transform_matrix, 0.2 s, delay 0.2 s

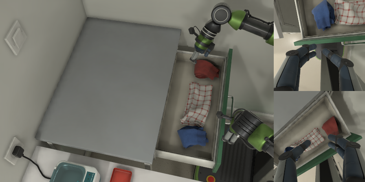R 341 -201 214, 7 -7 -100, -48 -87 3, 46, tips 0 -32 145, 12 31 147, -12 31 147. L 168 113 176, 15 4 -99, -14 -99 -6, 15, tips 0 17 145, 12 -16 146, -12 -15 146. Base. Camera 304 627 1277, 20 -48 -85, -96 -28 -7
right matrix: 0.873 -0.484 0.066 0.341 -0.480 -0.875 -0.066 -0.201 0.090 0.026 -0.996 0.214; gripper: 0.046; thumb: 0.000 -0.032 0.145; index: 0.012 0.031 0.147; middle: -0.012 0.031 0.147
left matrix: 0.979 -0.140 0.151 0.168 -0.148 -0.988 0.043 0.113 0.143 -0.065 -0.988 0.176; gripper: 0.015; thumb: 0.000 0.017 0.145; index: 0.012 -0.016 0.146; middle: -0.012 -0.015 0.146
base: 0.000 0.000 0.000

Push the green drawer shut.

right matrix: 0.873 -0.484 0.066 0.342 -0.480 -0.875 -0.066 -0.200 0.090 0.026 -0.996 0.214; gripper: 0.045; thumb: 0.000 -0.032 0.146
left matrix: 0.960 -0.202 0.196 0.134 -0.219 -0.973 0.071 0.080 0.176 -0.111 -0.978 0.148; gripper: 0.004; thumb: 0.000 0.012 0.144; index: 0.012 -0.012 0.145; middle: -0.012 -0.012 0.146
